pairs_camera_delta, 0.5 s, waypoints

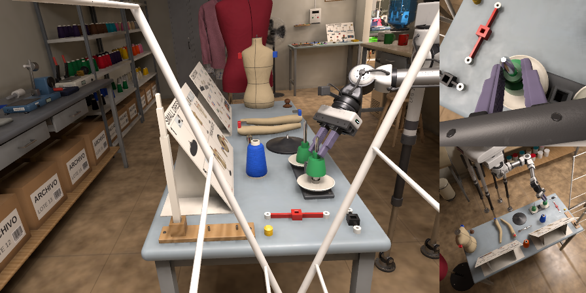R 259 11 825, -54 84 -2, -51 -30 81, 21. Base. Camera 467, -8 -92 -38

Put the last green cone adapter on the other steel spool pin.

position x=+2 y=+27 z=+12 rotation rx=+0.2 ry=+0.1 rz=+0.0 grip=-21 | base forward=+0 left=+0 turn_left=+0.0
